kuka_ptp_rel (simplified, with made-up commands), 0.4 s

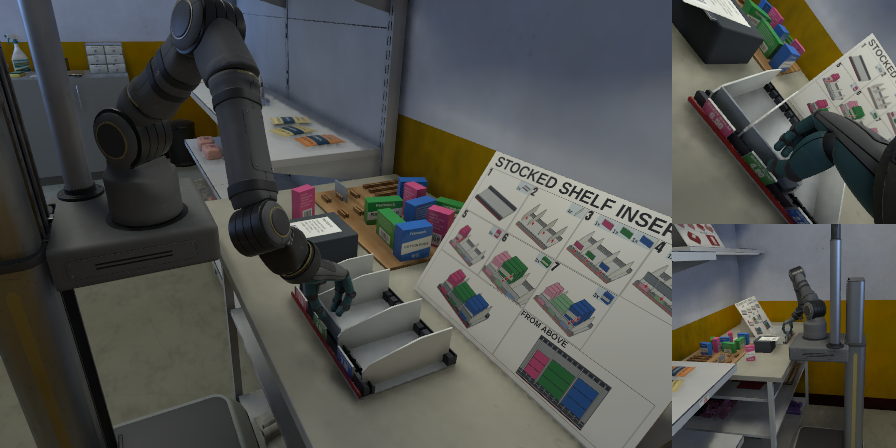R joints 46 40 -29 110 79 58 -136, 296 -338 51, 6 -1 -100, 99 14 5, 14, tips 13 26 105, 17 52 105, 3 53 105. Torso joints 577. Base. Camera 45 -867 495, 40 81 -44, 90 -43 3

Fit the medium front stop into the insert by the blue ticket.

PTP_REL {A1 -8.42, A2 -9.94, A3 -1.87, A4 6.28, A5 -5.52, A6 -5.57, A7 9.20}
GRIP(13.9)
